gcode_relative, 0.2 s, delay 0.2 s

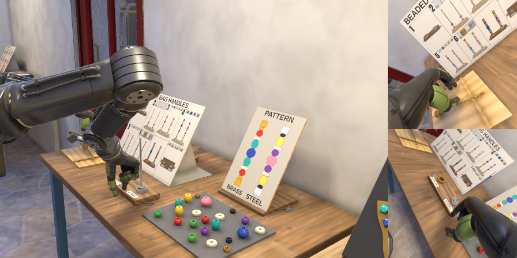R 392 -145 76, -1 -1 -100, 92 40 -1, 16, tips 15 25 124, 15 68 126, 6 43 74, -10 41 66, -22 39 59. L 562 315 82, -1 -2 -100, -98 21 0, 24, tips 15 -28 124, 24 -67 125, 7 -67 125, -10 -40 66, -22 -39 59. Base. Camera -145 -1018 547, 66 70 -27, 73 -69 2

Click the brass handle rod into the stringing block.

T1 G91 G1 X-0.1 Y0.3 Z0.1
T2 G91 G1 X8.8 Y43.7 Z-2.4 A6.1 B-2.1 C-1.9 S24.6
